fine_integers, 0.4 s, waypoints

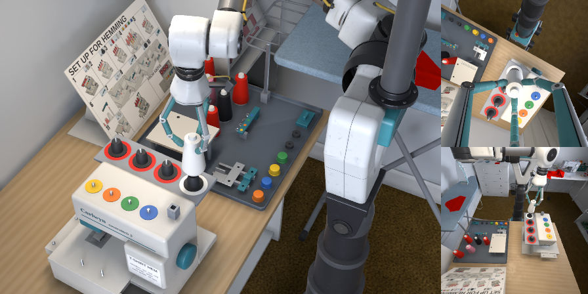R 366 61 1156, 1 0 -100, 5 100 0, 35, tips 0 -24 198, 21 12 199, -21 12 199. Base. Camera -170 966 2243, 32 -61 -72, -89 -46 0
36613,6082,115566,778,31355,56,3475,0,-2374,19825,2051,1227,19862,-2050,1187,19872,0,0,0

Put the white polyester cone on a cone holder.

36767,6213,114270,773,31326,-39,1987,0,-1147,19491,478,298,19307,-387,255,19311,14,0,1
